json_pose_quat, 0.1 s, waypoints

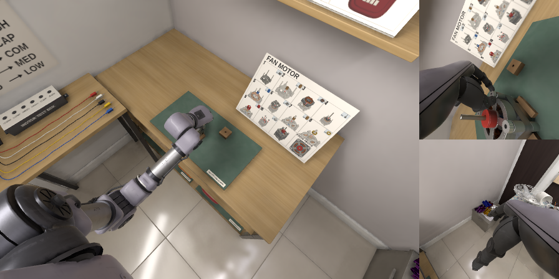R 403 -362 247, 31 13 -94, 38 -92 0, 96, tips 15 -12 123, 26 105 124, 5 106 125, -16 106 122, -40 102 103. L 515 375 105, 20 32 -92, -97 22 -13, 2, tips 15 -35 124, 21 -59 125, 5 -45 63, -12 -43 56, -28 -40 50. Base. Head 43 63. Camera 206 43 833, 33 31 -89, 68 -73 0
{"right": {"position": [0.403, -0.362, 0.247], "rotation": [0.035, -0.966, -0.193, -0.168], "gripper": 0.096, "thumb": [0.015, -0.012, 0.123], "index": [0.026, 0.105, 0.124], "middle": [0.005, 0.106, 0.125], "ring": [-0.016, 0.106, 0.122], "little": [-0.040, 0.102, 0.103]}, "left": {"position": [0.515, 0.375, 0.105], "rotation": [0.184, -0.620, 0.760, 0.063], "gripper": 0.002, "thumb": [0.015, -0.035, 0.124], "index": [0.021, -0.059, 0.125], "middle": [0.005, -0.045, 0.063], "ring": [-0.012, -0.043, 0.056], "little": [-0.028, -0.040, 0.050]}, "base": [0.000, 0.000, 0.000], "head": [0.754, 1.101]}

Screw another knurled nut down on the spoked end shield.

{"right": {"rotation": [0.039, -0.966, -0.192, -0.166]}, "left": {"rotation": [0.184, -0.617, 0.763, 0.062], "gripper": 0.000, "thumb": [0.015, -0.034, 0.123], "index": [0.021, -0.060, 0.125], "ring": [-0.011, -0.041, 0.057], "little": [-0.027, -0.040, 0.051]}, "base": [0.000, 0.000, -0.001], "head": [0.750, 1.101]}
